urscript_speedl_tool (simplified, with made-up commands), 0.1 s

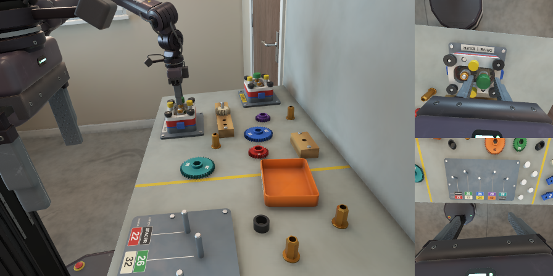R -180 156 253, 0 100 0, 14 0 -99, 110. L -137 368 968, 0 100 0, -3 0 100, 46. Base. Camera 470, -4 49 87, 100 9 0

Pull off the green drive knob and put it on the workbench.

right: speedl(in_tool([0.000, 0.000, 0.000, 0.00, 0.00, 0.00]), a=5)
right: rq_move(0)
left: speedl(in_tool([-0.001, -0.006, 0.008, 0.00, 0.00, 0.00]), a=5)
left: rq_move(208)
set_base([0.000, 0.000, 0.00])
